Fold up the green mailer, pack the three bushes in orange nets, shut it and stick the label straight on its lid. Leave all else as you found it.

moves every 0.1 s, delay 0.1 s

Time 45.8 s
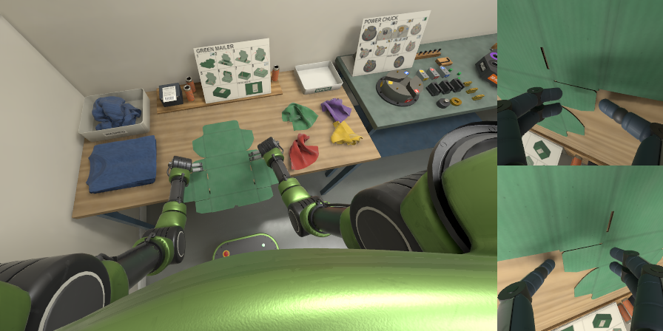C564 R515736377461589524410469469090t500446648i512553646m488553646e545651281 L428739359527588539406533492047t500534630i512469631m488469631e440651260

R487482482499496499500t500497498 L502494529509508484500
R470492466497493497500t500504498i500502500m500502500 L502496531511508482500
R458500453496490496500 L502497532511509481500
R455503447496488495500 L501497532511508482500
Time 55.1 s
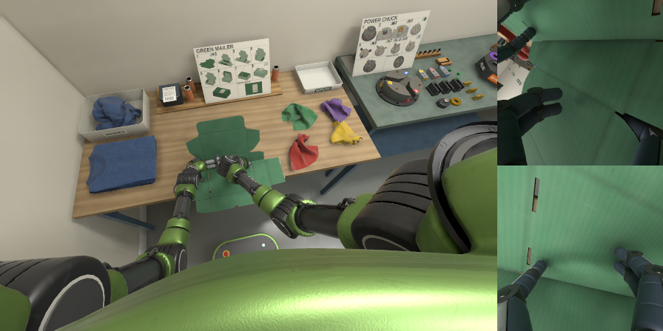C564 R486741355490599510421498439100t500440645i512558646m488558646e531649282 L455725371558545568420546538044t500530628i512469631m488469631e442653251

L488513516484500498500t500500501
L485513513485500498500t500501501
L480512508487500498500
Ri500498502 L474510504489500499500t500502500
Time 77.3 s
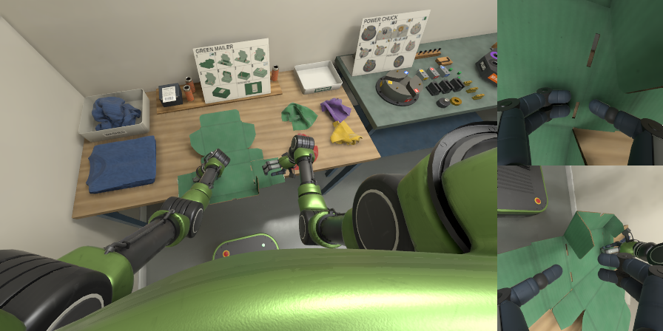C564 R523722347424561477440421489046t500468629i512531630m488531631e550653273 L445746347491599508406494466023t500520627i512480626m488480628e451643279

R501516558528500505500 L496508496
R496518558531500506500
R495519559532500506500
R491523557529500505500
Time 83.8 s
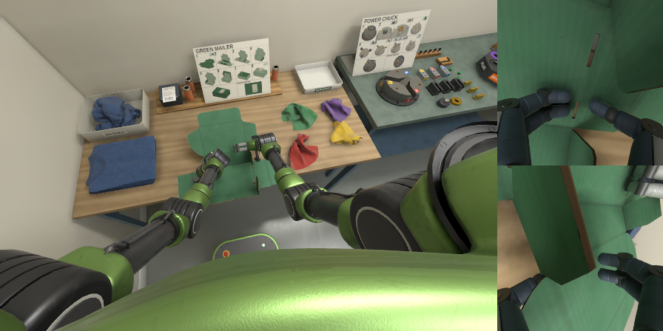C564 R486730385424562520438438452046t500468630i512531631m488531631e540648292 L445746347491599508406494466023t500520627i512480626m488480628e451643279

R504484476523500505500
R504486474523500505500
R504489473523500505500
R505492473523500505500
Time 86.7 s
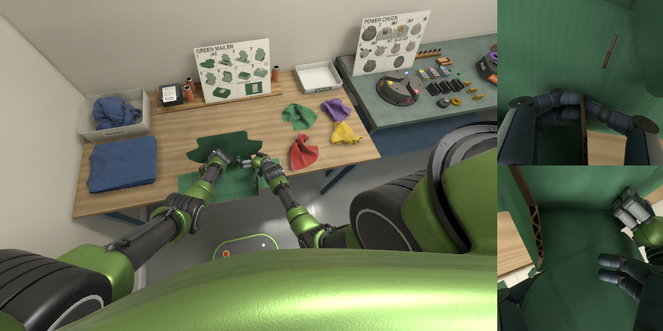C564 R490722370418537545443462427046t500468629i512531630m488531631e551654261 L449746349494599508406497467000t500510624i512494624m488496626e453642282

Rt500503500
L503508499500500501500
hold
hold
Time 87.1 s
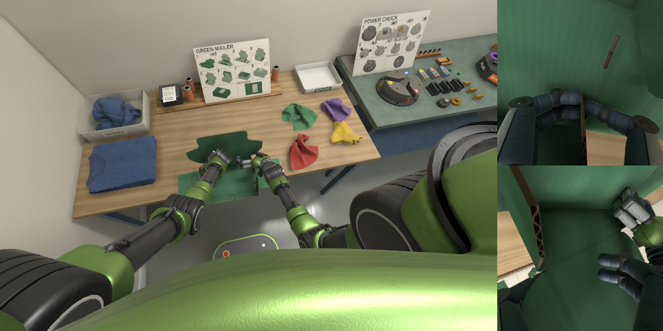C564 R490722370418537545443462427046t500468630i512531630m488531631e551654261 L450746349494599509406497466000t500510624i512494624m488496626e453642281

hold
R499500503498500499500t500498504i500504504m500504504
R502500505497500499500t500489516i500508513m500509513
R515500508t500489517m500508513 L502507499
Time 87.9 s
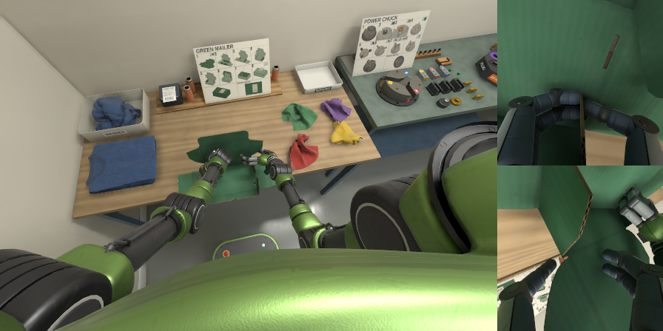C564 R500722373419539543443460428069t500455648i512541644m488541644e550654261 L450746349494599508406497466000t500509624i512494624m488496626e453642282

R558500513499500500500t500501497i500501501 L501511498
R550501508493498502500t500501497 L501512498
R538501500484495506500 L501513498
R530501493476494509500t500500499
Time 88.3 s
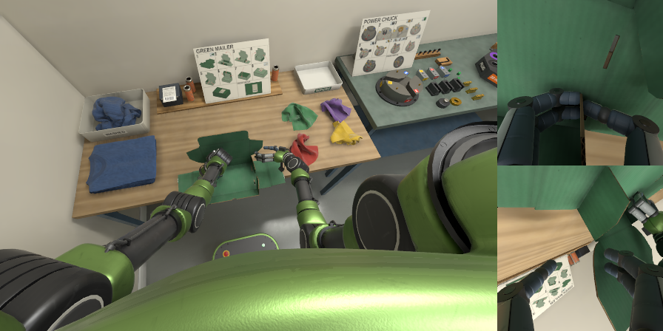C564 R517722376418539541444457429070t500456645i512543645m488543645e550654264 L450746350494599509406497466000t500509623i512494624m488496626e453641283

R528500488470495510500 L501513498
R531499485468497508500
R534498482466499507500
R537496481466501506500
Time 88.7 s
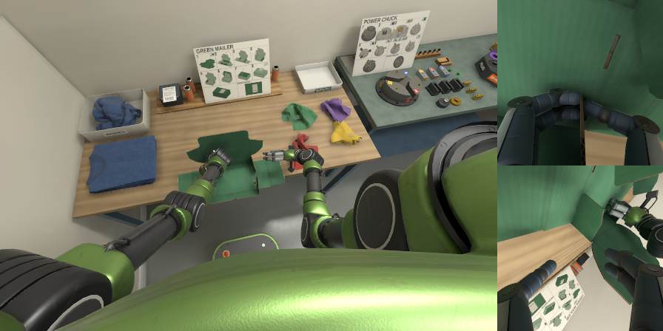C564 R527722372412540524453431444070t500456644i512543645m488543645e552653271 L450746350495599509406498466000t500509623i512494624m488496626e453641284

R538494479466503505500
R539492479466504504500
R540491478466506503500
R537498475470506502500
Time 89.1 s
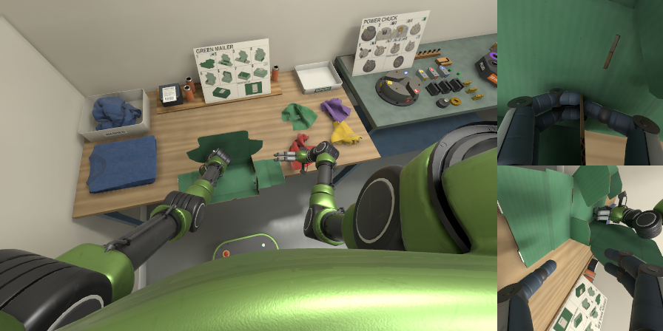C564 R539719364410541512457413476070t500456644i512543645m488543645e555652276 L450746350495599509406498466000t500509623i512494624m488496626e453641284

R533509471476505501500
R525526464484503501500
R517541458
R508547463
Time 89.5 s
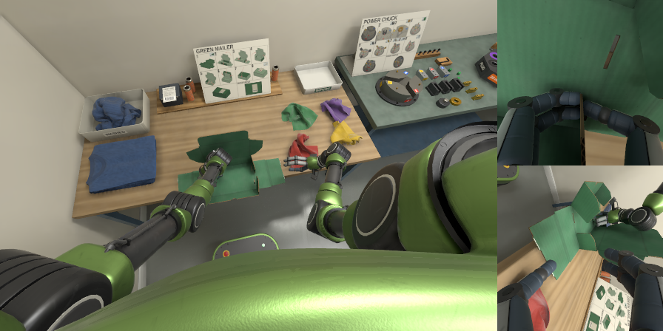C564 R549723354409542507458409501070t500456644i512543645m488543645e558652279 L450746350495599509406498466000t500509623i512494624m488496626e453641284

R500545477
R493537491
R486528499
R478519502
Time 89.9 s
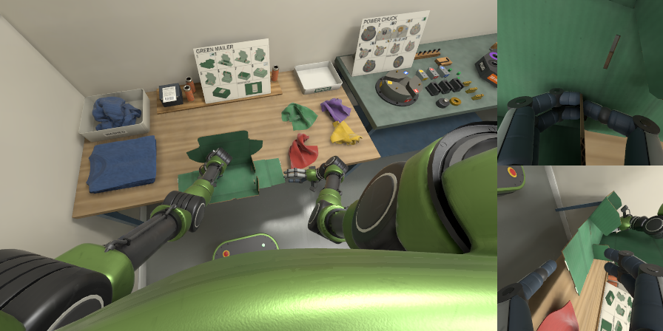C564 R550737346409541506459409502070t500456644i512543645m488543645e559652279 L450746350495599509406498466000t500509623i512494624m488496626e453641284

R471510503
R471505503
R475502503
R484501502
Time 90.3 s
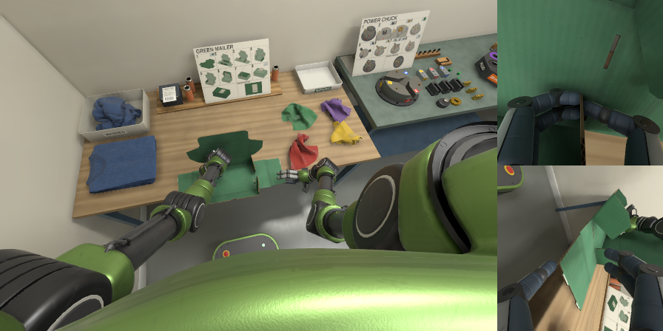C564 R542740346409542506458409502070t500456644i512543645m488543645e557652279 L450746350495599509406498466000t500509623i512494624m488496626e453641284

hold
hold
hold
hold
hold
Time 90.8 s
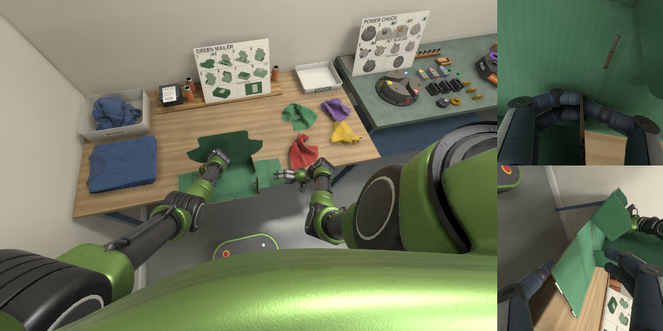C564 R538740346409542506458409502070t500456644i512543645m488543645e556652277 L450746350495599509406498466000t500509623i512494624m488496626e453641284

hold
R500502504
hold
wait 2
R500501502
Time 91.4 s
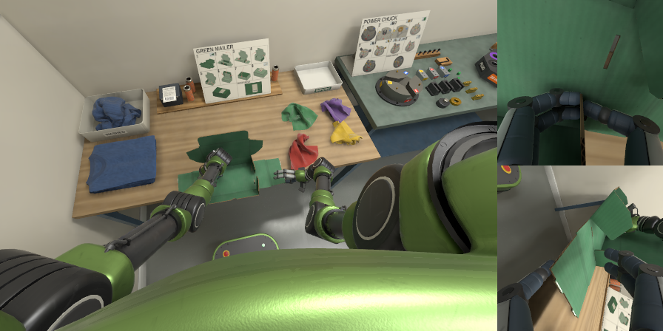C564 R538740347409542506458409502070t500456644i512543645m488543645e556652278 L450746350495599509406498466000t500509623i512494624m488496626e453641284

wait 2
R499493499499501500500
R498483496500502500500
R497468496500502501500
R494456496500501503500
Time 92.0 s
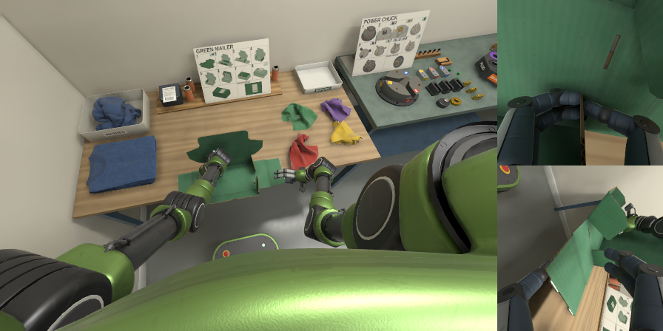C564 R538737346409542507458409503070t500456644i512543645m488543645e555652276 L450746350495599509406498466000t500509623i512494624m488496626e453641284

R490449498500500505500
R486449498500500508500
R481452497500500511500
R476456496501500513500
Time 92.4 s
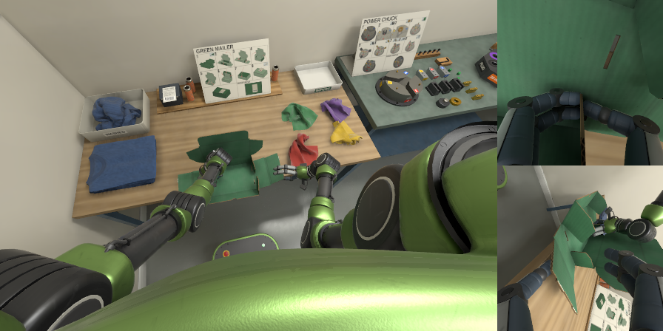C564 R535721344407537508463407503071t500455644i512543645m488543645e552653267 L450746350495599509406498466000t500509623i512494624m488496626e453641284

R471462494501500515500
R468467494501499517500t500502500
R467475494501500519500
R467481494501500520500
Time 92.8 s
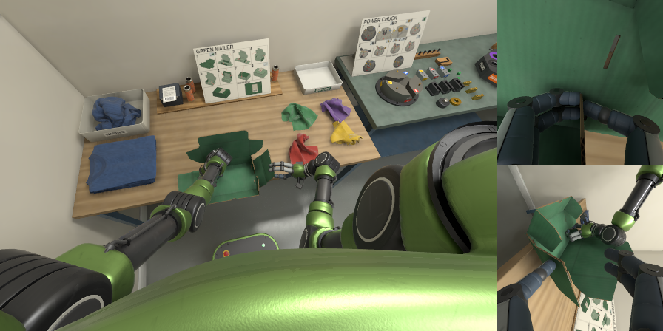C564 R526708342403521508479402501071t500455644i512543645m488543645e550654261 L450746350495599509406498466000t500509623i512494624m488496626e453641284

R468488494501500520500t500503500
R471495494500501519500
R481508497495504518500
R493522500489508517500
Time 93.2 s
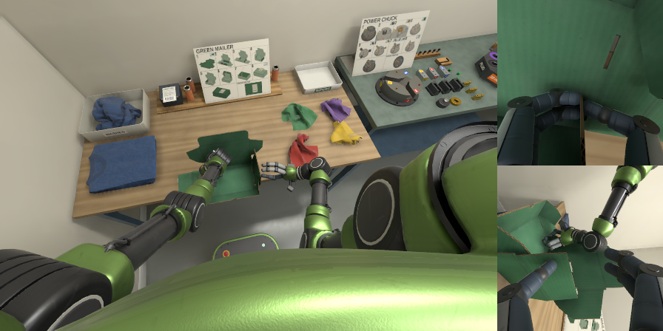C564 R515703340400500509500400501069t500457644i512543645m488543645e549653259 L450746350495599509406498466000t500509623i512494624m488496626e453641284

R502532502485511517500
R506536502482512516500t500499500
R506537503482513516500
R505537503481512514500t500498500
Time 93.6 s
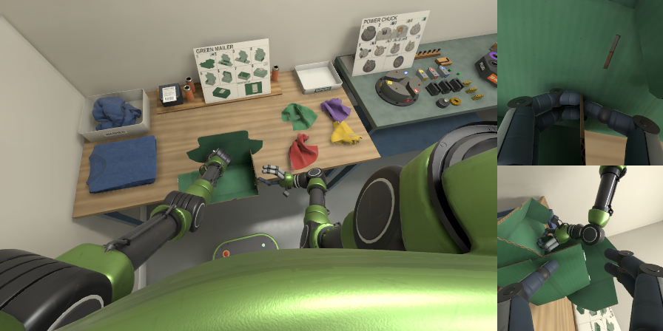C564 R515711340403484519518403513068t500458644i512543645m488543645e551654264 L450746350495599509406498466000t500509623i512494624m488496626e453641284

R502531503482507503500t500497500
R498523504482500491500
R495518505483495482500t500496500
R494515506483493479500t500496500
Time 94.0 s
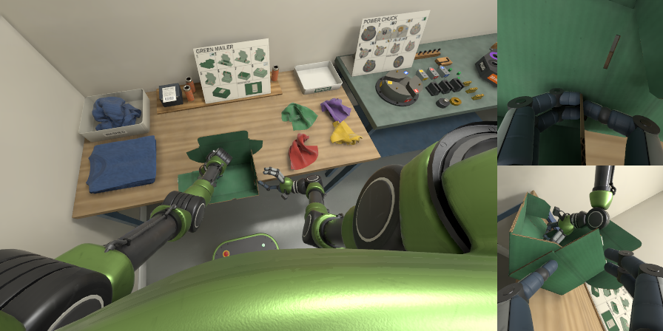C564 R516721341406486531524409532069t500458644i512543645m488543645e553653272 L450746350495599509406498466000t500509623i512494624m488496626e453641284

R493514506483492478500
R494514505483492478500
R497512495480492481500
R502511482476493484500
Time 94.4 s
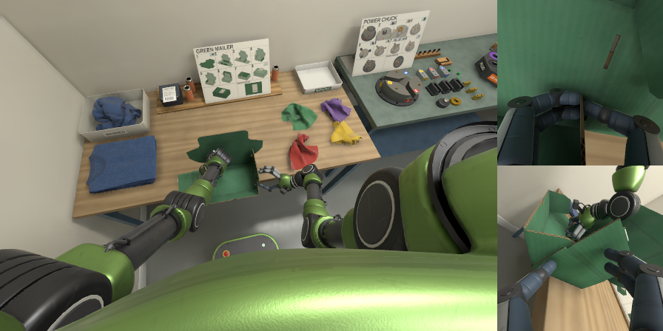C564 R515726342404514522499414551071t500455644i512543645m488543645e552653270 L450746350495599509406498466000t500509623i512494624m488496626e453641284

R505510472473495487500t500500501
R506509470472497490500t500501500
R502507477479503497500t500502500i500499500
R497505485487509505500
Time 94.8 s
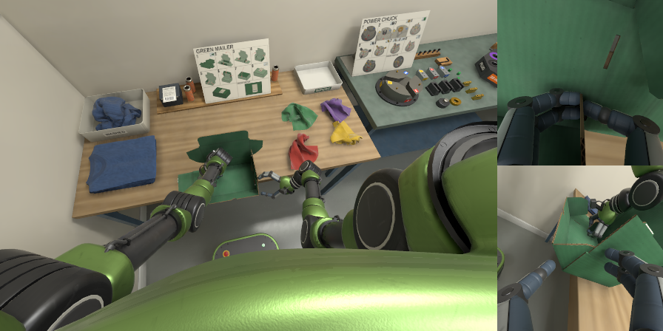C564 R516730333406533511485433573072t500455644i512544645m488543645e552653269 L450746350495599509406498466000t500509623i512494624m488496626e453641284

R493505492493515510500
R492504495496518513500
R491504496497519514500i500498500
R492503496498518513500
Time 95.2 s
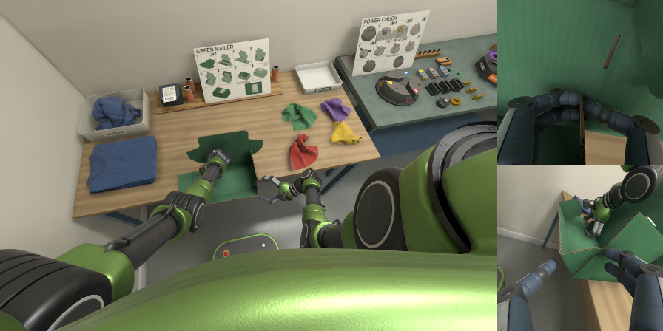C564 R514731329406524523504439579071t500456644i512543645m488543645e551653266 L450746350495599509406498466000t500509623i512494624m488496626e453641284

R494503498499513509500
R497502500499508505500
hold
hold
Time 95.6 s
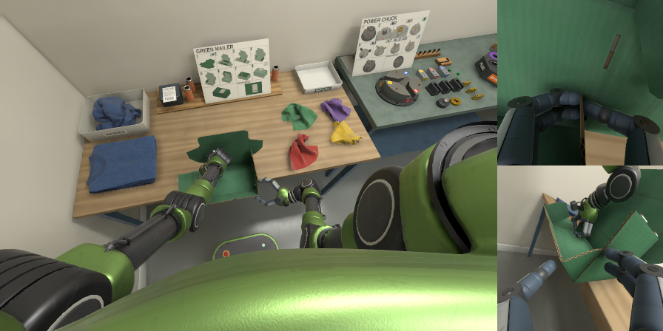C564 R513731329408515536521442578070t500456644i512543645m488543645e550654263 L450746350495599509406498466000t500509623i512494624m488496626e453641284

hold
hold
R497498508496499500500
R496494515492499499500
R495491520489499499500
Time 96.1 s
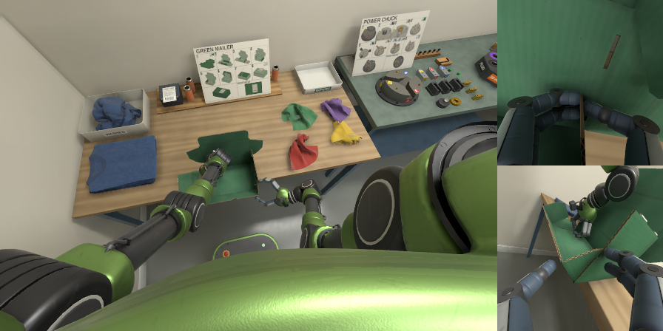C564 R513731329408515537522443579070t500456644i512543645m488543645e550654263 L450746350495599509406498466000t500509623i512494624m488496626e453641284

R495491522490499499500
R494490526496499499500
R493490526505499500500
R494491520512498499500
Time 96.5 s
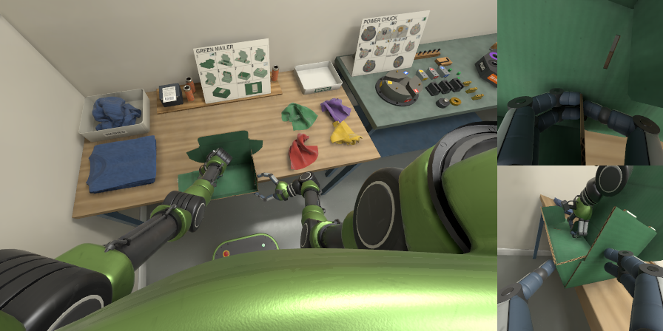C564 R511728334408519534521450584070t500456644i512542645m488543645e551653267 L450746350495599509406498466000t500509623i512494624m488496626e453641284

R496493511516497499500
R497494503518496499500
R497494500519495498500t500502500
R495495500515494495500t500503500
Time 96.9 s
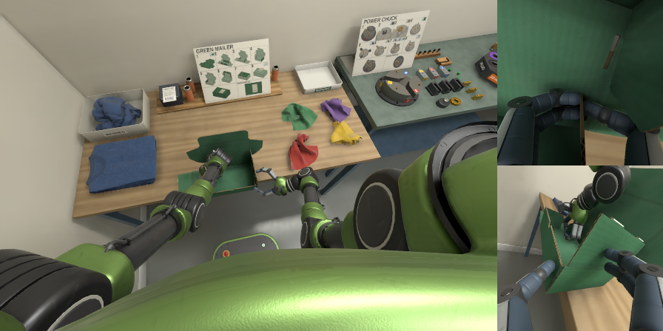C564 R510725339407515534518438577072t500454644i512542645m488543645e551653267 L450746350495599509406498466000t500509623i512494624m488496626e453641284

R494496501510492491500i500500501
R492497501506491488500t500504500
R492498502504491485500
R491499503501491482500t500505500
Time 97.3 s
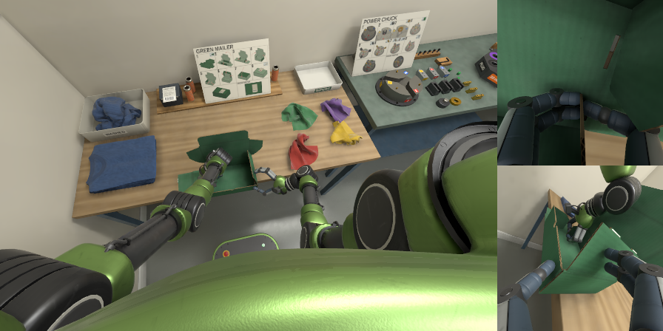C564 R508723338406518528506427568072t500454644i512543646m488543645e550654264 L450746350495599509406498466000t500509623i512494624m488496626e453641284

R490501504498492480500i500500499
R489503504497492478500
R488504504496492477500
R489505505495494478500
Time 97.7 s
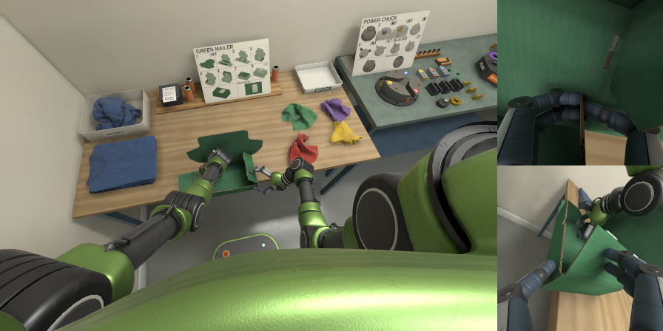C564 R506723338409538519485429568070t500456644i512543645m488543645e550654263 L450746350495599509406498466000t500509623i512494624m488496626e453641284

R490506505493496479500t500503501
R491507506492498481500
R492508506492499481500m500499501
R492510507490500481500
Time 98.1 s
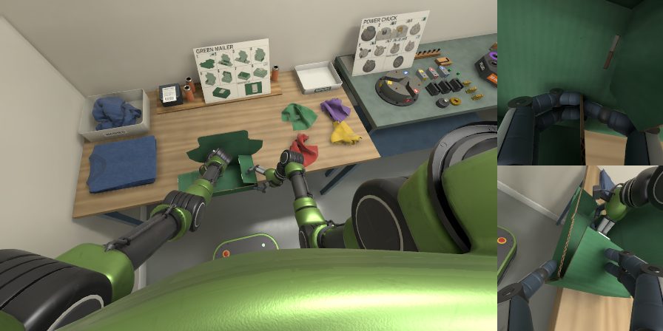C564 R503725339420559511465439572070t500457644i512543645m488544645e550654265 L450746350495599509406498466000t500509623i512494624m488496626e453641284

R492511507488501481500
R494511507488501485500t500502500
R496510505489500490500
Rt500501499
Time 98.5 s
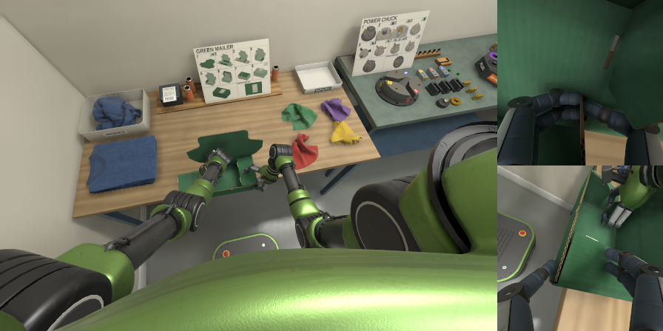C564 R501728340433574504455456578069t500457645i512543645m488544645e548653272 L450746350495599509406498466000t500509623i512494624m488496626e453641284

R499505503496499497500m500498500
hold
hold
Rt500501500
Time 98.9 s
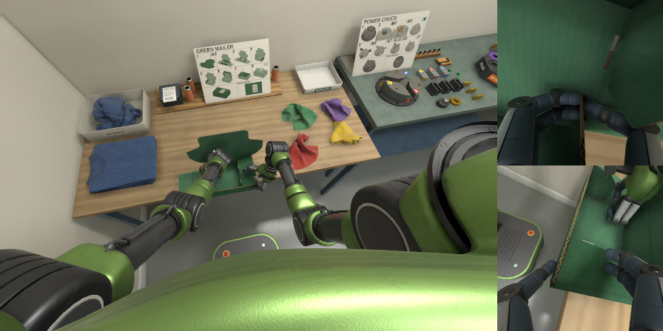C564 R501729340437577499453463580070t500457644i512543645m488544645e547652276 L450746350495599509406498466000t500509623i512494624m488496626e453641284

hold
R502503501501498498500m500498500
R504503498505494495500t500500501
R506503496508491493500
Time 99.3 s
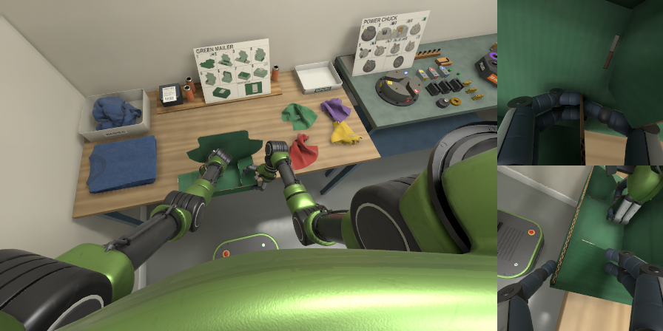C564 R501729340437578499452463579070t500457644i512543645m488544645e547652276 L450746350495599509406498466000t500509623i512494624m488496626e453641284

R507502494510489491500m500497500
R507503494510487490500t500501500m500496500
R507503495511485490500
R507503496511483490500
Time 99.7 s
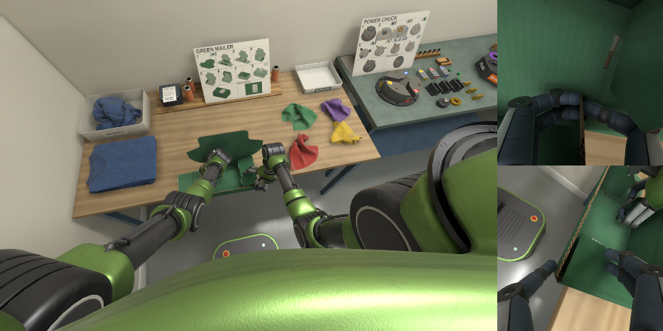C564 R503729338445584500439459568071t500456645i512543645m488545645e547653272 L450746350495599509406498466000t500509623i512494624m488496626e453641284

R507502496512482490500t500499500m500495500
R506503500512480491500
R504505506512477494500m500495500
R500507514510477499500
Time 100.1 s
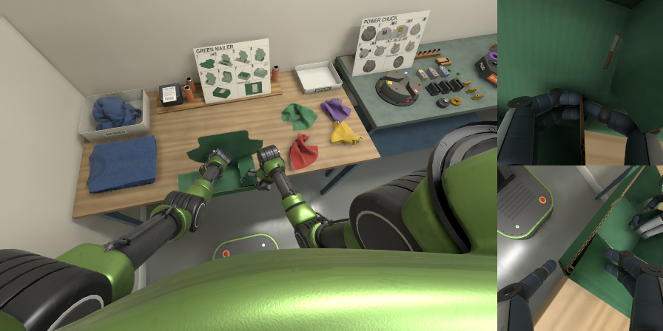C564 R506730337454589502422459547071t500456645i512543645m488544645e548653267 L450746350495599509406498466000t500509623i512494624m488496626e453641284

R497508521505481505500m500495500
R494509525501484508500
R493508526500485508500
R494507522500487506500m500498500
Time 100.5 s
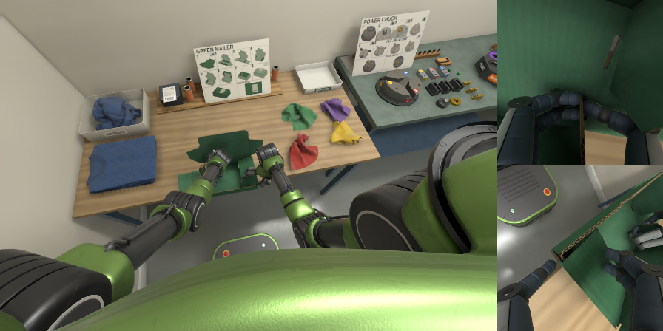C564 R504732343450586497416452526069t500456645i512543645m488541645e547653270 L450746350495599509406498466000t500509623i512494624m488496626e453641284

hold
hold
R499502504m500499500
R500502503500500500500
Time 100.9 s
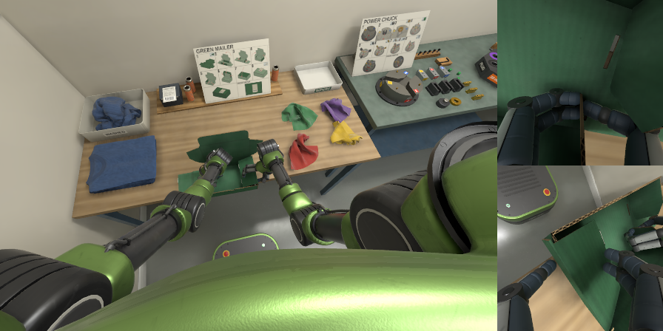C564 R503733346446584492416448518069t500456645i512543645m488541645e545652276 L450746350495599509406498466000t500509623i512494624m488496626e453641284

Rm500500501
hold
R500501501501498500500t500504495i500495495m500501500
R498502496509484502500t500512485i500488486
R498503491516470503500i500488487
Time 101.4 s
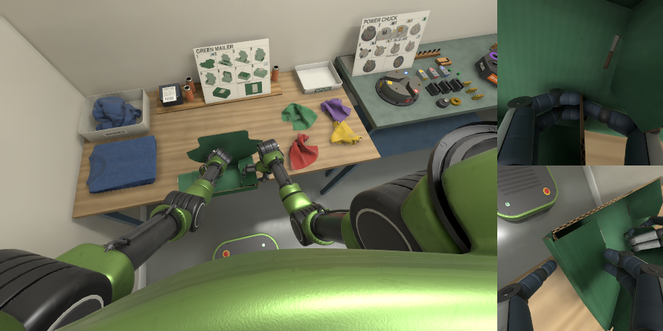C564 R503733346446584493416448517069t500457644i512542644m488543646e545652276 L450746350495599509406498466000t500509623i512494624m488496626e453641284

R498506492516471502500t500511490i500490491
R498507497511482499500t500498501i500503501m500498500
R498509502507493497500t500501502i500500502m500495499
R497511504505498496500
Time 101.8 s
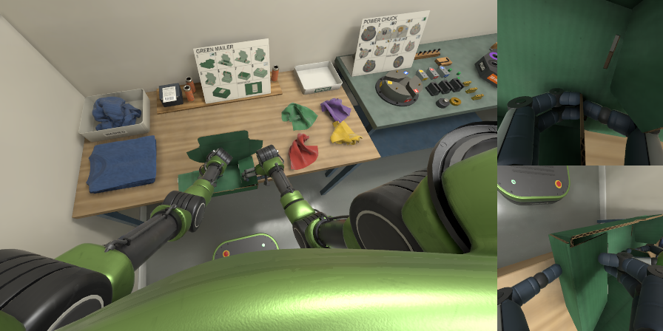C564 R503734344447585491417447485055t500466632i512533633m488543645e547653270 L450746350495599509406498466000t500509623i512494624m488496626e453641284

R497513505505500494500t500503499i500496499m500495498
R497513506504500493500i500496498
R497512506505501492500
R497512507505501491500
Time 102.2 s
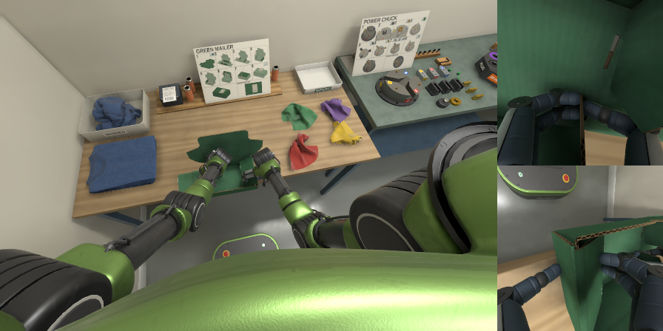C564 R502737345452588495414452481051t500467632i512533633m488538643e547653270 L450746350495599509406498466000t500509623i512494624m488496626e453641284

R497511507505501490500t500501499
R498511507505501490500
R499510507505502489500
R500509507505502489500t500502500m500499499
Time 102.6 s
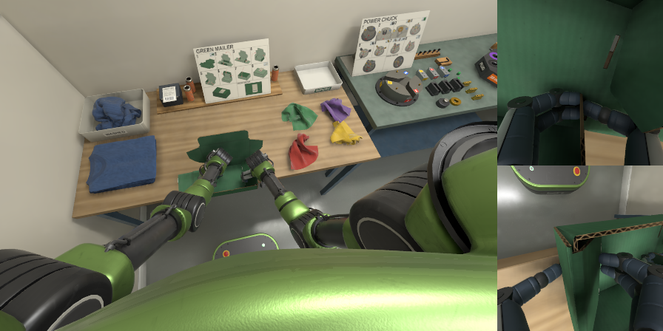C564 R502741347463593501409464479050t500468631i512532632m488537643e545653272 L450746350495599509406498466000t500509623i512494624m488496626e453641284

R501508506505502488500
R502507504505502488500t500502499i500497499m500498499
R503507503504501488500t500503498m500498499
R503506503504501489500t500503498i500497499m500498499
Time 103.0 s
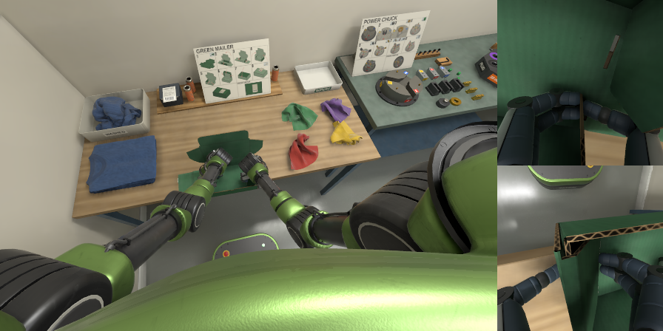C564 R503743348475597507405477479047t500470631i512531631m488536642e543653274 L450746350495599509406498466000t500509623i512494624m488496626e453641284

R503505503503501490500t500506496i500493498m500495494
R502504502502501492500t500506497m500495494
Rt500506497i500493498m500495494
Rt500505498i500493498m500496495
